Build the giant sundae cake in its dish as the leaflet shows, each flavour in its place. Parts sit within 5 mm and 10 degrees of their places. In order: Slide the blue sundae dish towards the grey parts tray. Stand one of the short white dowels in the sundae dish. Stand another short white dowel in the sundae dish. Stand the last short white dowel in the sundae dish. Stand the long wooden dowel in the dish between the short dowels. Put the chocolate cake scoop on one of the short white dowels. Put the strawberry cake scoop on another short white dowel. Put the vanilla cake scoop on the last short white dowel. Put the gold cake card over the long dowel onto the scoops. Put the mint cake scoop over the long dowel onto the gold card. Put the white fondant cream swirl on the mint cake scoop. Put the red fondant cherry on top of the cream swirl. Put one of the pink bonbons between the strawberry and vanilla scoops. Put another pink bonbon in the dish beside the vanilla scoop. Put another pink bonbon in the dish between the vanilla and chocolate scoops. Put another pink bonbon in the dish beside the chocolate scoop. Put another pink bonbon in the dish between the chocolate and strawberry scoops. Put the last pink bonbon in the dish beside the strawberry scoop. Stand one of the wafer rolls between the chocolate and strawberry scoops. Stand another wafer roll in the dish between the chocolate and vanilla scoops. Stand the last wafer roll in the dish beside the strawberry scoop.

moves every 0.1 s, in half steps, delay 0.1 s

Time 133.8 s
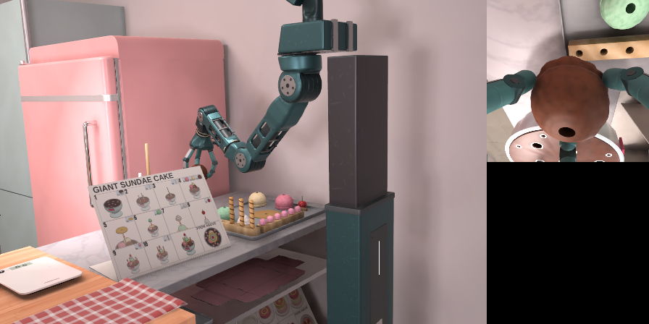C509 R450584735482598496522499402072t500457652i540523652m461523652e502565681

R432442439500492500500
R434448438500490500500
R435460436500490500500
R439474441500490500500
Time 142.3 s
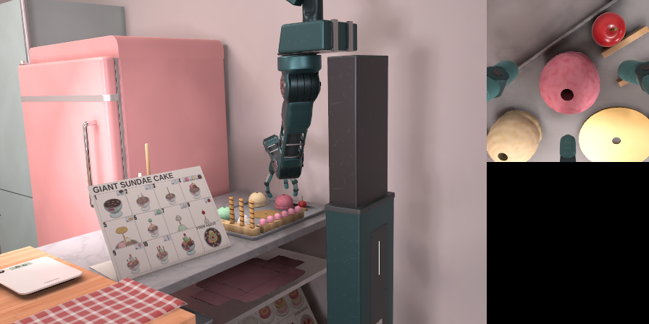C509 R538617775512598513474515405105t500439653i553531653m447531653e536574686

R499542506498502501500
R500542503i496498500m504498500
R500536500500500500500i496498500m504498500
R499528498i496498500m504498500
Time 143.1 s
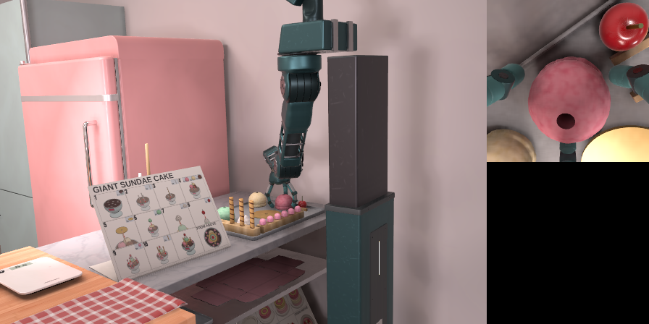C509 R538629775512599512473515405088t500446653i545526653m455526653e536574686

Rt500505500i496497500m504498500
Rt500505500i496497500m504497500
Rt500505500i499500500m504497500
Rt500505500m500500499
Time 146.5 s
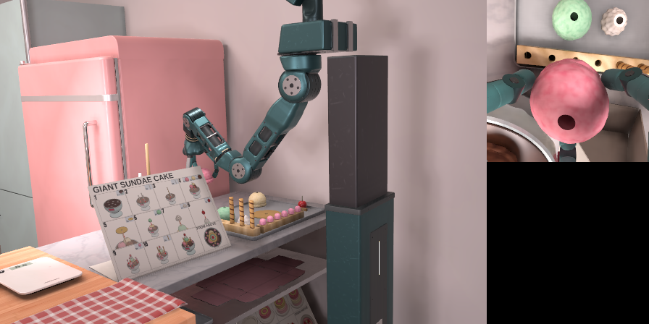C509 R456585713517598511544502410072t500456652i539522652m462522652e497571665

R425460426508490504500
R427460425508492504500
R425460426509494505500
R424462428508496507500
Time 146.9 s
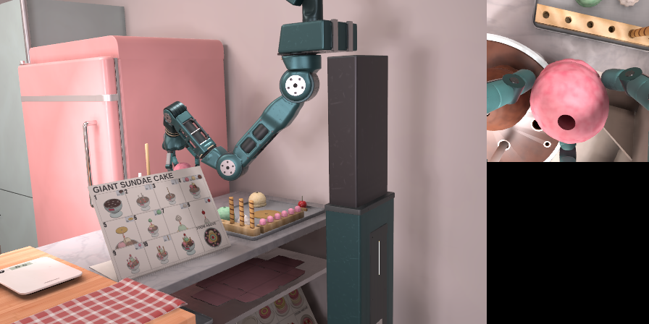C509 R439576698514597519550509414072t500456652i539522652m462522652e487566656

R423464433506498508500
R424470448505502509500i497497499
R427476465503506510500i497497499
R435488492499512511500i497497499
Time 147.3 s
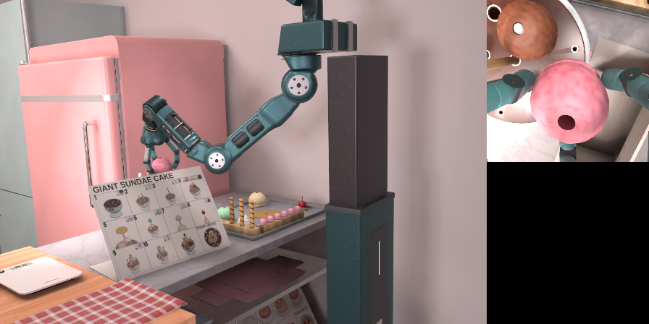C509 R423569684509597524550517415071t500456652i538522652m462522652e477558648

R442500517496516511500i497497500
R457510536492516509500i497497500
R468512543491514507500i497497500
R479512539492510506500i497496499
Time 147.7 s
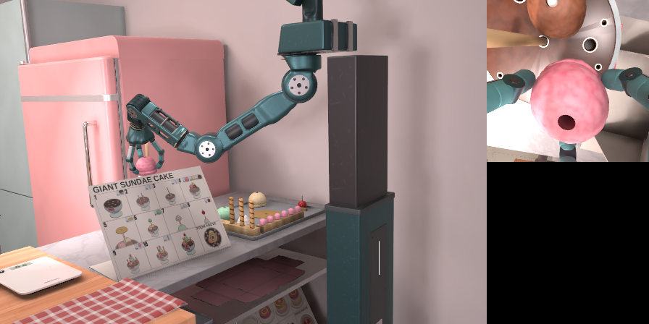C509 R410569686505598521540517410071t500457652i538522652m462522652e471549649

R489508529494508505500i497496499
R495504514i497496499
R498500504i497496499m504498499
Ri497496499
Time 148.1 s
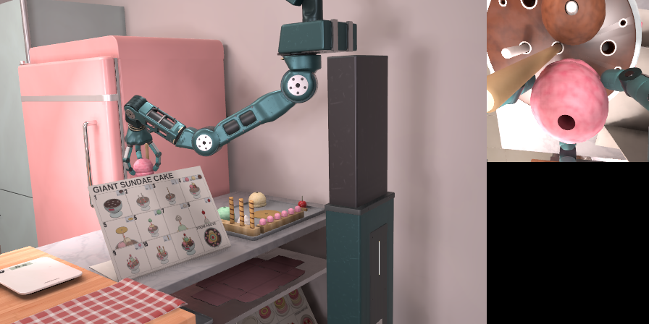C509 R407571692504599516534514407071t500457652i538522652m462522652e470545654

Ri497497500
R503500500501500502500i498497500
R504500499498500504500i497496500
R504500499496500508500i497496499
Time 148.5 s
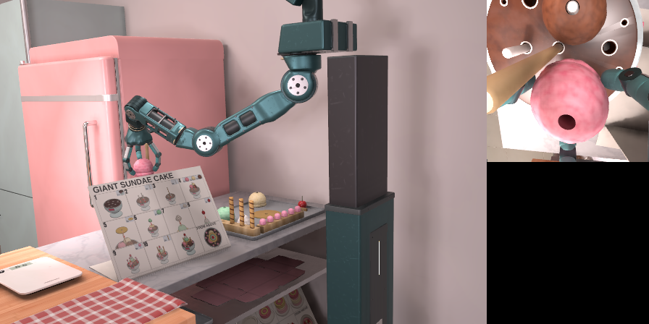C509 R407571692503599516534515407071t500457652i538522652m462522652e470545654

R504504499i497496499m503498500
R503508500i497496499
R500510500i497496499
R500510500i497496499
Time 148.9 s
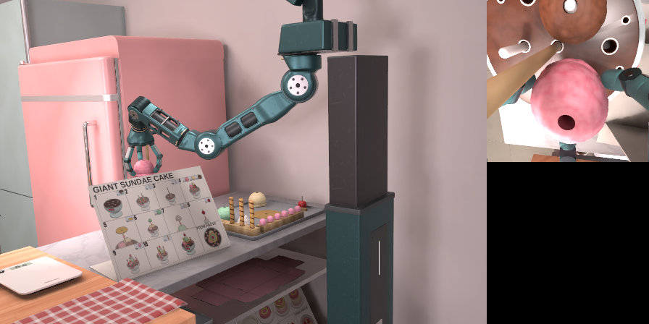C509 R408572692499599515534514407071t500457652i538522652m461522652e471548654

R500510500i498496499m504497499
R500510500i498496499
R500512500i498496499
R500512500i497496500
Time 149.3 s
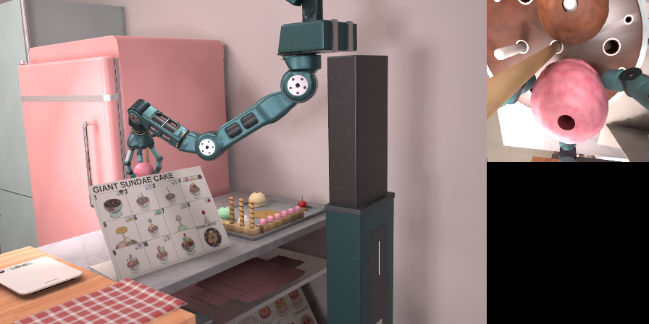C509 R408575692499599515534514407071t500457652i538522652m461522652e472549654

R500510500i497496500
R500510500i497496500
R501510502i497496499
R501510502i498496499
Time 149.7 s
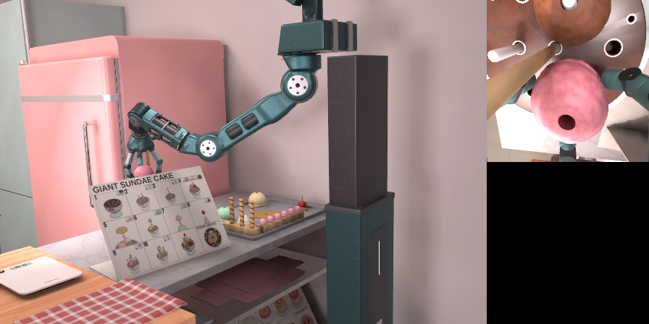C509 R408577692500599515534514407071t500457652i538522652m462522652e473550654

R500510500i498496499
R502510499i498496500m503497500
R502510499i498496500
R500510500i498496500
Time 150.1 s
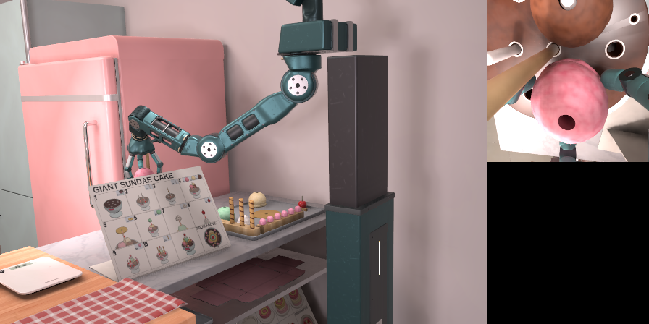C509 R408580692500599515534514407071t500457652i538522652m461522652e473551654

R500512500i497496499m503497499
R500512500i497496499m503497499
R500510500i498496499m503497499
R500510500i498496499m503497499
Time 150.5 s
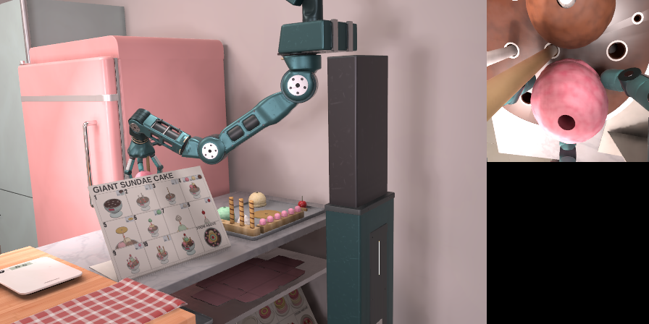C509 R408582692500599515534514407071t500457652i538522652m461522652e474552653

R502510499i498496499m503497499
R502510499i498496500m503497500
R500510500i498496500m503497500
R500512500i498496500m503497500
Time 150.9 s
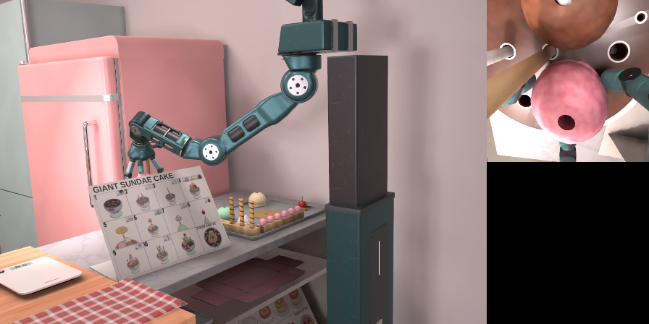C509 R408585692500599515534514407071t500457652i538522652m461522652e475553653

R501510502i498496499m504497499
R501510502i498496499m504497499
R500510500i498496499m504497499
Ri498496499m503497499
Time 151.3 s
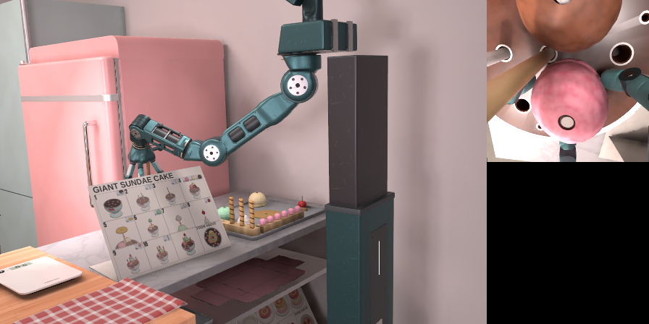C509 R408587692500599515534514407071t500457652i538522652m462522652e475553653

R502502499i498496499m503497499
Ri498497500m503497499
Ri498497500m504497499
Ri499498500m503498500
R500500500t500501500i499499500m501499500
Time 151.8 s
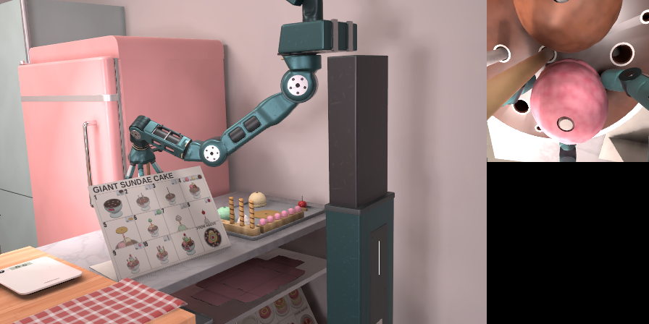C509 R408588692500599515534514407071t500457652i538522652m461522652e475554653

R500498500t500499500i500500499m499500500
R500488500t500498500i501501500
R500474500t500498500i502501500m498501500
R497452500502498499500t500497500i502501500m498501500
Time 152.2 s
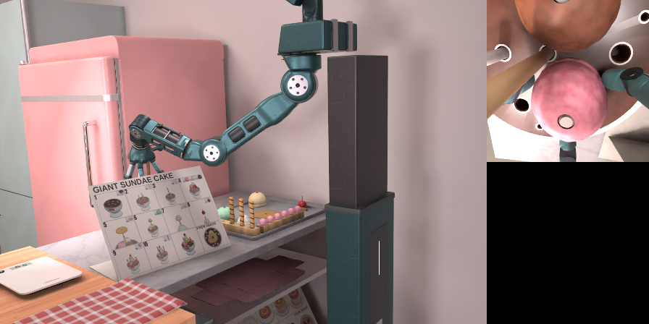C509 R408586692500599515534514407074t500455652i539523652m460523652e475553653

R496436498504494499500t500494500i505503500m495503500
R494424495507488499500t500489500i509505500m491505500
R493420498509484498500t500486500i512507501m489507500
R501428507510482497500t500490500
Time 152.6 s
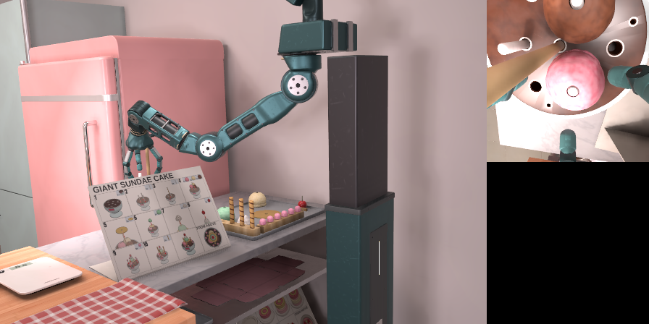C509 R407572691499598519539517410091t500446653i546527652m453527653e472549653

R512444519509484498500
R529462538507488499500
R546480553503492500500
R560500567500498503500
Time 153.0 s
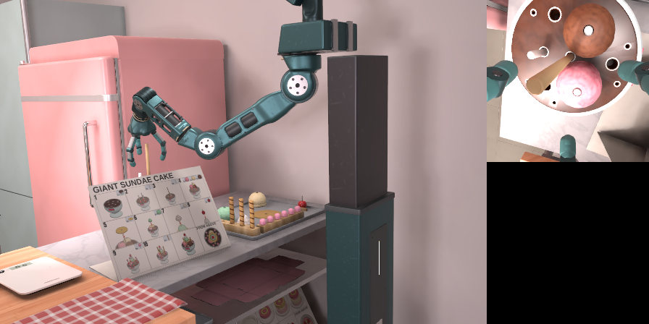C509 R410561697498597524549522416105t500439652i553531653m447531652e472548655

R568512574497504502500
R573522578495508504500
R575528576492512503500
R573532575492514503500
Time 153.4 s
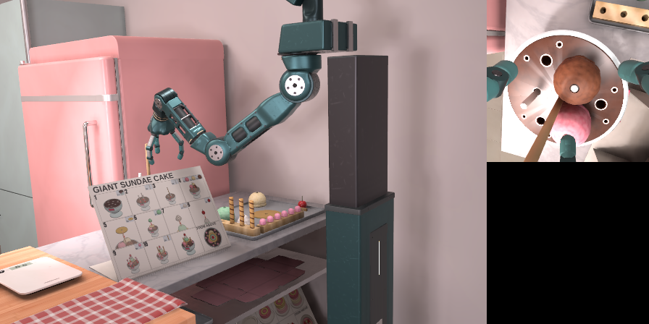C509 R425565712496597522545521413106t500439652i553531653m447531652e479555664

R572534573491514505500
R574538572491514505500
R574538572491516505500
R574538572491518505500
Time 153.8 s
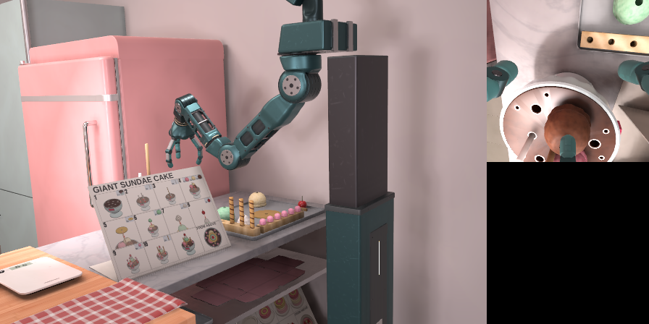C509 R440572728495599516535516408106t500439652i553531653m447531652e490561673

R572540570491518505500
R572542570491518505500
R573544568492518506500
R576544568492520506500
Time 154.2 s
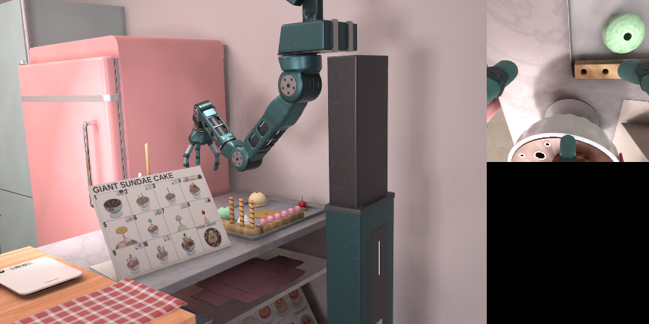C509 R456581743493599509522511403106t500439652i553531653m447531652e500564681

R574542566492520506500
R574544566492520506500
R573546565492522506500
R575548564495522506500
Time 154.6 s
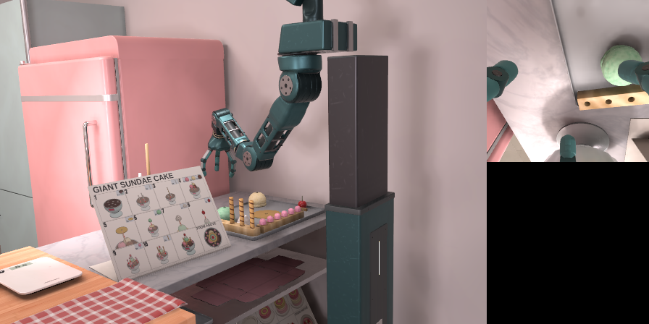C509 R472590757489599504507505400106t500439652i553531653m447531652e510565687

R575548561496524508500
R577550557501524507500
R579550555503526508500
R577552554508528507500
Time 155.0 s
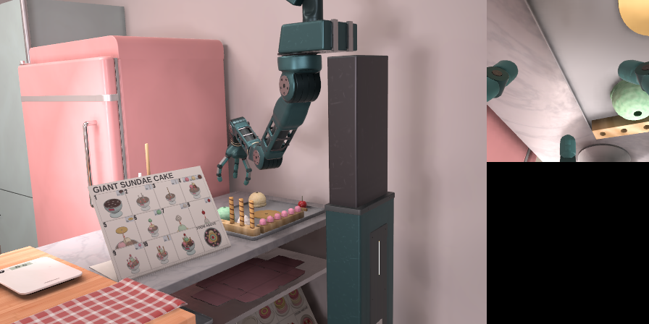C509 R488601770484599504490502401106t500439652i553531653m447531652e519565692

R573552555511528507500
R564548557506524508500
R557540557498520507500
R545530551496514505500
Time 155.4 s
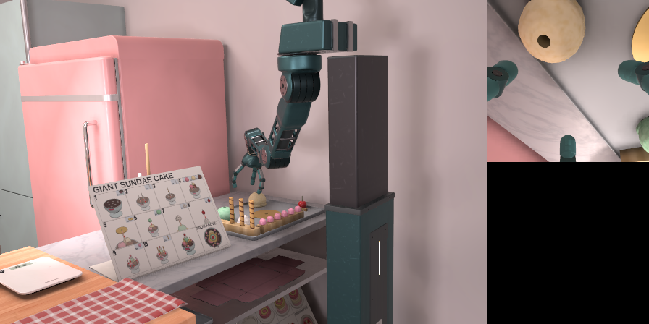C509 R503612782480597511471504404106t500439652i553531653m447531652e526566694

R535524541495512504500
R526516530497508502500
R517510522498506501500
R509506511
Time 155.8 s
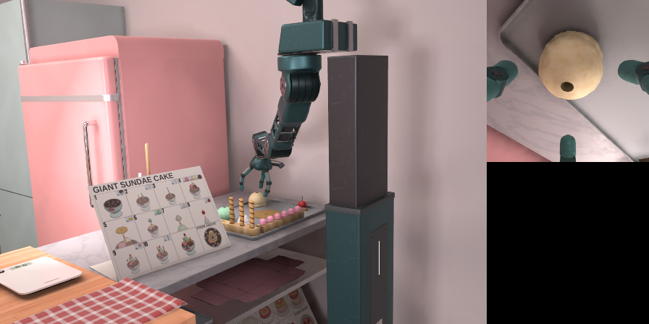C509 R510616790478597509464500407106t500439652i553531653m447531652e529557703

R502500503500502500500
hold
hold
R499516498t500505500i498499500m502499500
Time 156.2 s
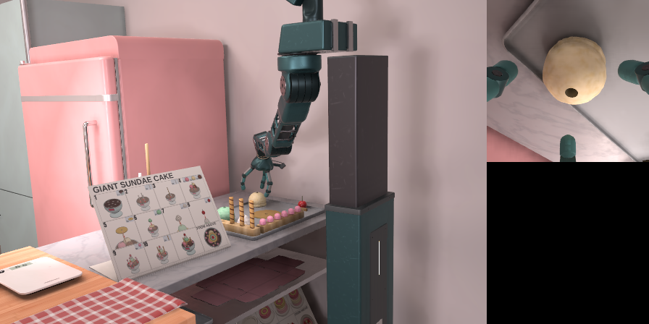C509 R510617791478597509462500407106t500439652i553531653m447531652e530555705

R499532498t500508500i496498500m504498500
R499542498t500506500m504497500
R500542500503500500500t500502500i496498500m504497500
R501536502i496498500m504497500
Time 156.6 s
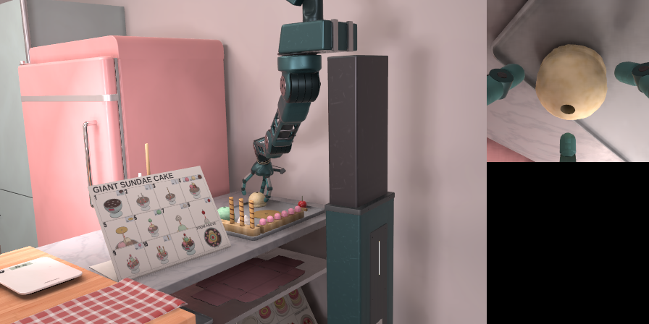C509 R510624790478597508463499407096t500446652i550529653m451529652e529554705

R500526500i496498500m504497500
R500514500t500502500i496498500m504497500
R500508500t500504500i496498500m504497500
R500502500t500505500i496498500m504497500
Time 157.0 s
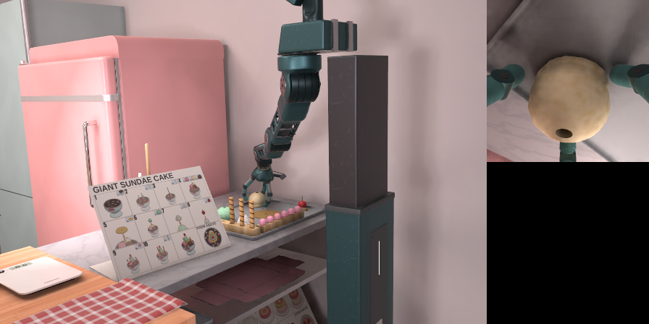C509 R510629790478597509463500407088t500446653i545526653m456526652e529552707

Rt500505500i496498500m504497500
Rt500505500i496498500m504498500
Rt500505500i496497500m504497500
Rt500505500i499500500m499500500
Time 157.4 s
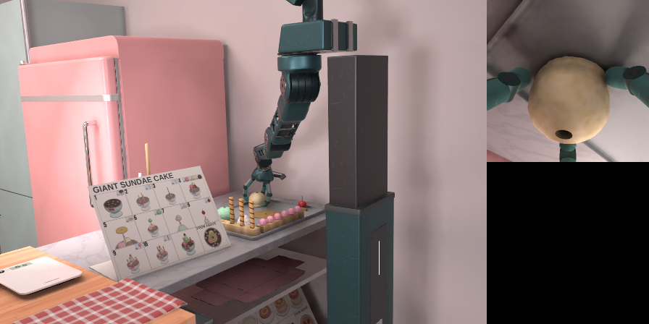C509 R510629790478597510463500407078t500453653i542524653m459524653e529552707

Rt500505500
Rt500501500m501500500
Rt500503499i494497499m506497499
Ri493496499m507496499
Rt500503499
R500496500
R500486500
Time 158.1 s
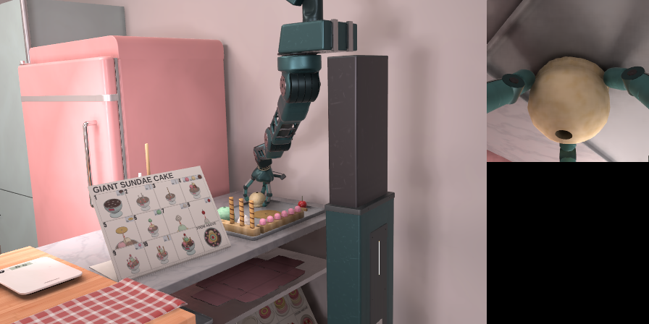C509 R510629790478597509463500407074t500456652i541523652m460523652e529552707

R497474500
R491468495500496500500m505498500
R480462488500492500500
R460460475499486498500
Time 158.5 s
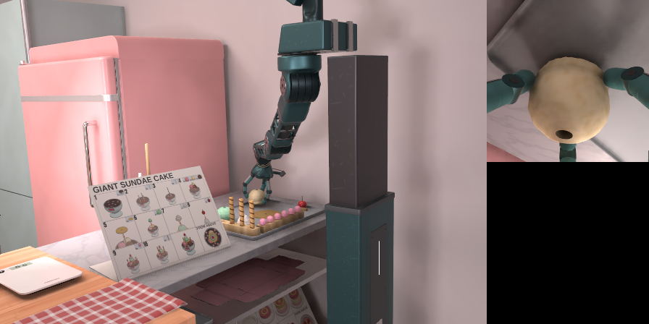C509 R510625790477597509463500407074t500456652i540523653m460523652e529555705

R441456467499480498500
R428452460498476501500
R420448456498474501500
R415450452497472500500
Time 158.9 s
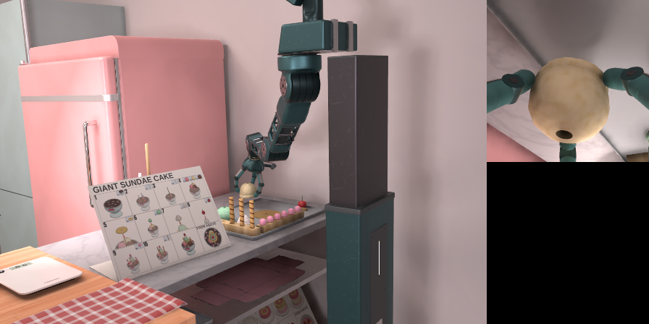C509 R498615784477597506476500403073t500456652i540523653m461523653e526561699

R414450451497472500500
R414452451498472501500
R414452451498472501500
R414452451497472500500
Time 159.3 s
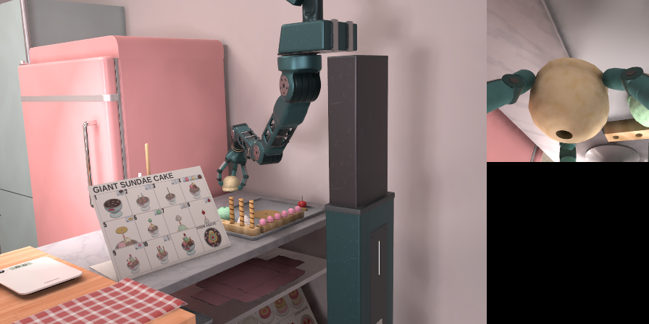C509 R480605773476597501496500400073t500456652i540523652m461523653e518562696

R414452451497474500500
R412454449498474501500t500503500i497497499m504498499
R412454449498474501500i497497499
R414454448498474501500i497497499
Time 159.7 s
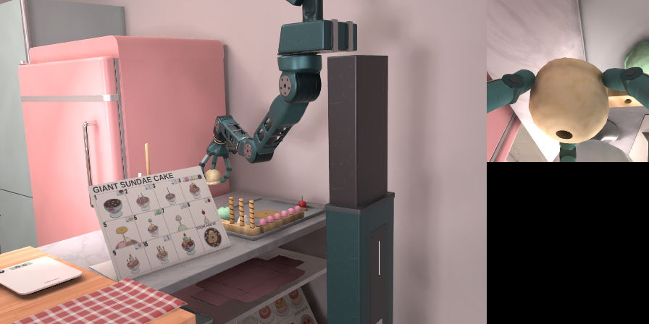C509 R462595762477597495516499401073t500457652i539523652m461523653e510559694

R415454449497474500500i497496499
R414456448497474500500i497496499
R413454446498474501500i497496499
R414456445497474502500i497496500
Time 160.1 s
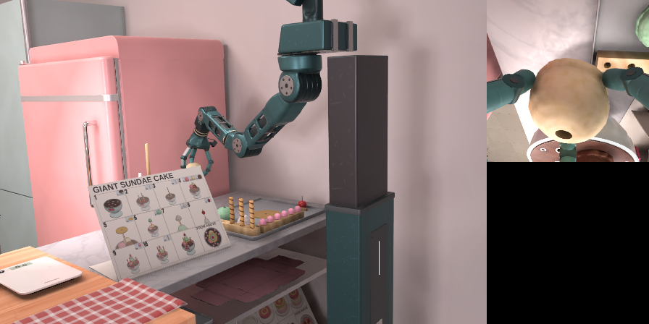C509 R443586751479597489534497406072t500457652i539523652m461522652e500553693

R414456445498472501500i497496500m503498499
R413460443498472501500i497496500
R415460442498474501500i497496499
R417462438498474501500t500504499i497496499
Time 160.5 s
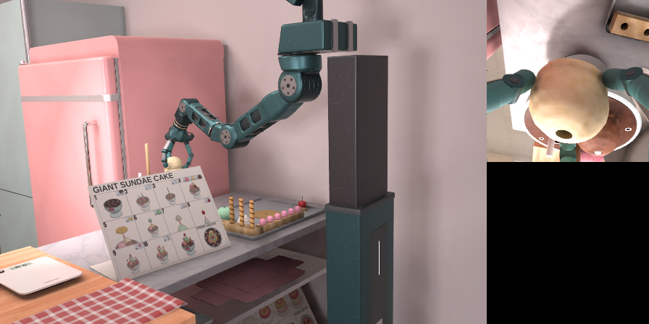C509 R425577739481597484553496415072t500457652i539523652m461522652e489544691

R420466436501472502500i497496500
R426474434501472502500i497496500
R436480433501474502500t500503500i497496500
R452492438502476503500i497496499
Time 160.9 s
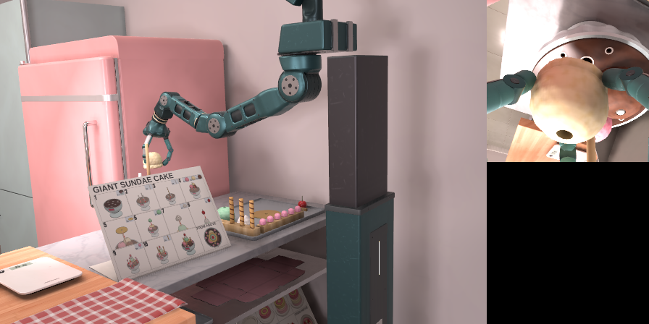C509 R408570726485597480569496427072t500457652i539523653m461523652e479534686

R468502449504480505500i497496499
R483508462504486505500i497496499
R493508475502492503500i497496499
R499506488501496502500i497496499
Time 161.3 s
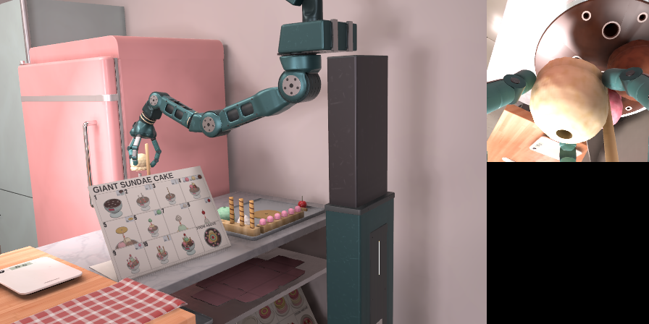C509 R400570714485597481579499438072t500457652i539523652m461523652e475534681

Ri497496499
R500498500i497496499
Ri497496500m503498500
Ri497496500
R502500499i497496499
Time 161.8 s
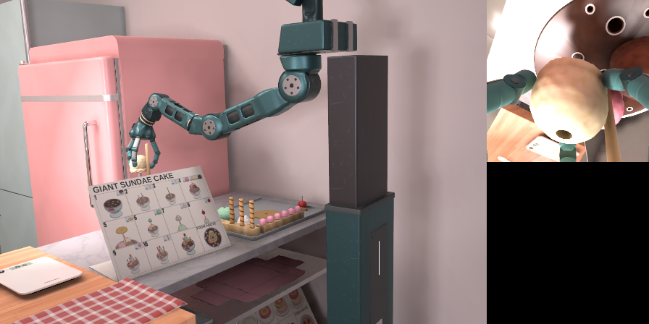C509 R400571713485597481580500440072t500457652i539523652m461523652e476536680

R502504496i497496499
R502508496i497496499
R502510499i497496499
R502510499i497496499
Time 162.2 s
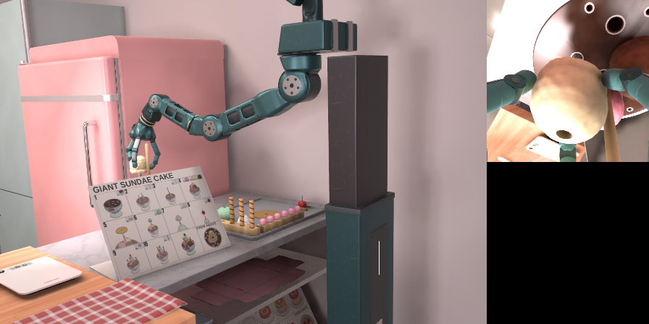C509 R400572712485597481580500440072t500458652i539522652m460523652e476537680

R502512499i497496499m504497499
R500510500i497496499m504497499
R500510500i497496499m504497499
R500510500i497496500m503498500
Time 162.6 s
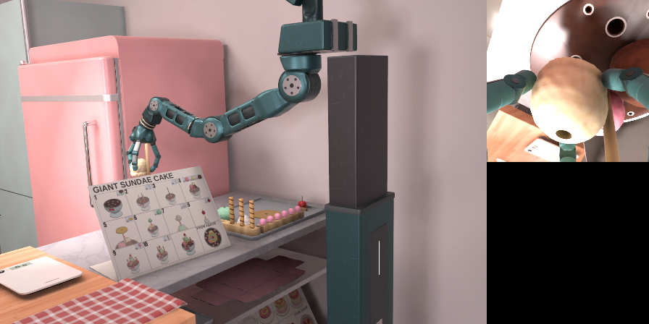C509 R400574712485597481580500440072t500458652i539522652m461523652e476538679

R500512500i497496500m503498500
R500510500i497496500
R502510499i497496499
R502510499i497496499m503497499
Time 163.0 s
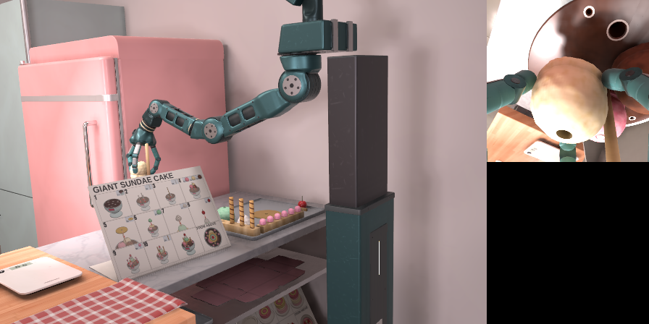C509 R400577712485597481580500440072t500458652i539522652m461523653e477539679

R500510500i497496499
R500510500i497496499m503497499
R500512500i497496499
R501512502i498496500
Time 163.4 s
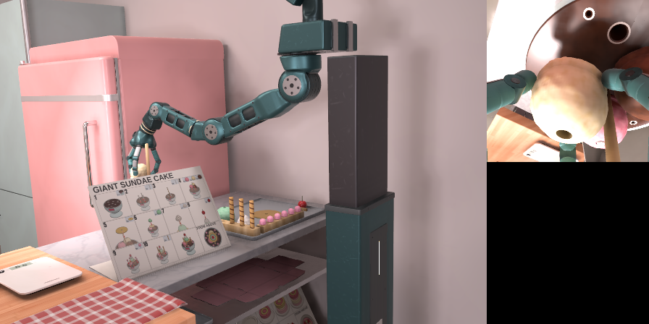C509 R400579712485597481580500440072t500458653i539522652m461523652e477540679

R501510502i498497500
R502510499i497496500m503497500
R502510499i497496499
R500510500i497496499
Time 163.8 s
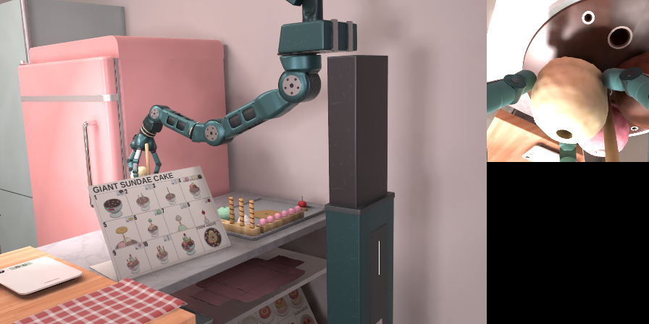C509 R400582712485597481580500440072t500458653i539522653m461523652e477541679

R500510500i497496499
R500510500i497497499m503497499
R500510500i497497499m503497499
R502512499i497497499m503497499
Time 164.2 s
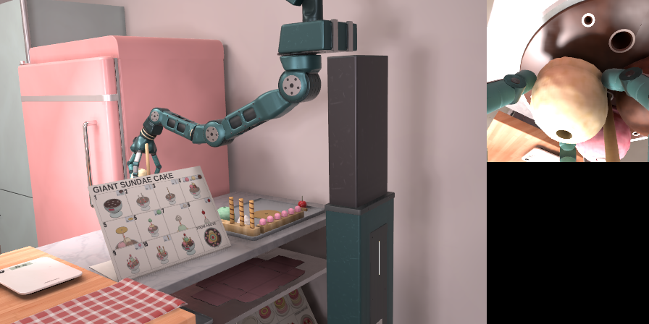C509 R400584712485597481580500440072t500458653i539522652m461523652e478541679

R502512499i497497499
R500510500t500503499i497497500m503497500
R500508500i497497500m503497500
R500508500i497497500m503497500
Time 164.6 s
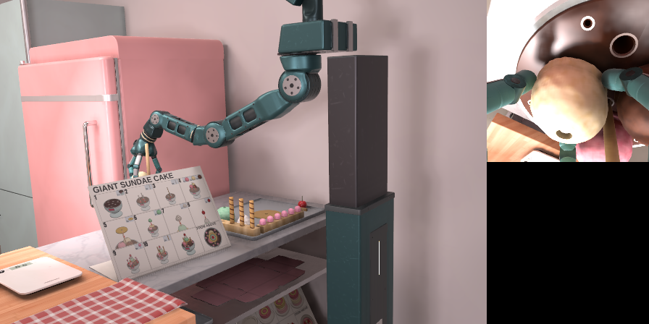C509 R400587712485597481580500440072t500458652i539522652m461523652e478542678

R500506500i497497499m503497499
Ri497496499m503497499
Ri497496500
Ri497496500m503497500
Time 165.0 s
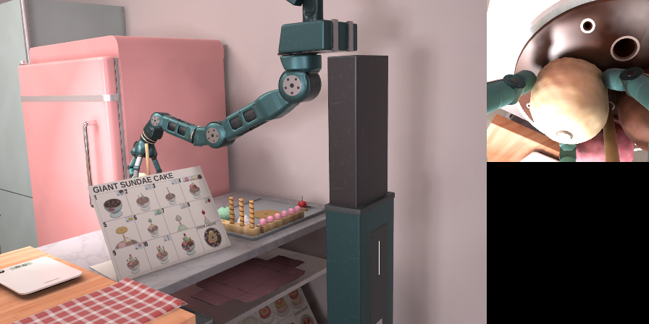C509 R400588712485597481580500440073t500457652i539523653m460523652e478542678

R500502500t500502500i497497500m503498500
Rt500501500i499499500m501499500
R500498500t500499500i500500499m499500500
R500492500t500499500i501501500m499501500
R500482500t500498500i502501500m498501500
R500472500t500497500i502501500m498501500
R500470500t500496500i503502500m497502500
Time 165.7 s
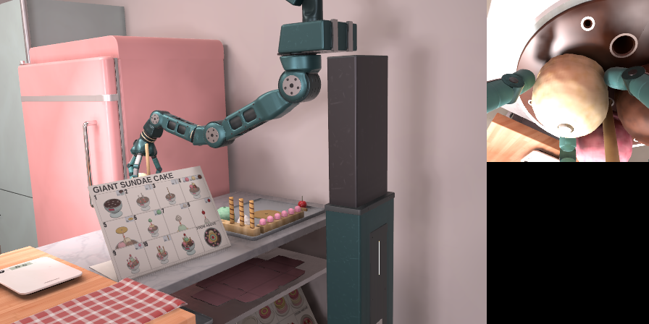C509 R400586712485597481580500440076t500456652i541524653m459524652e478542678

R500474500t500496500i502501500m499501500
R500482500t500497500
hold
R500498500
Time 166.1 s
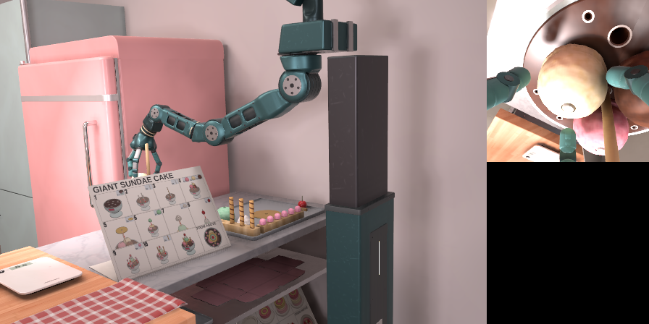C509 R400581712485597481580500440082t500451652i543525653m457525652e477540679

hold
hold
R501488502497502500500t500494500i504503500m495503500
R503476508492508499500t500489500i509505500m490506500
R509468518482522496500t500484500i513508500m486508500
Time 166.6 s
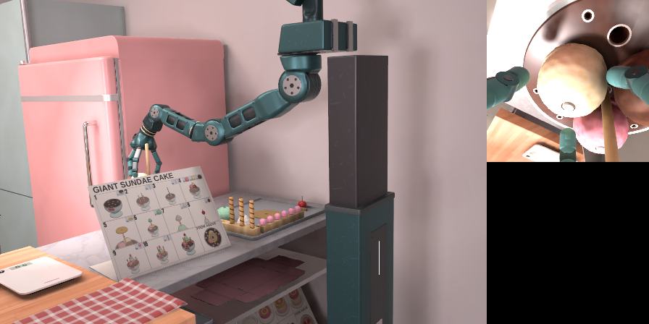C509 R400580712485597480579500439085t500449652i544525653m456525652e477540679

R516472528471534495500t500483500i515509500m485509500
R528476536459548496500t500486500i513507500m488507500
R538482542453558498500
R545488541452564500500
